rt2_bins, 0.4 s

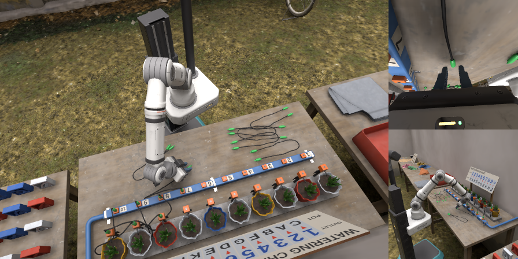R 455 -225 34, -6 62 -78, -100 -10 0, 24. Base. Camera 802 -364 969, -45 26 -85, 56 83 -5

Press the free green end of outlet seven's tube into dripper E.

0 128 128 117 128 128 129 199 128 128 128
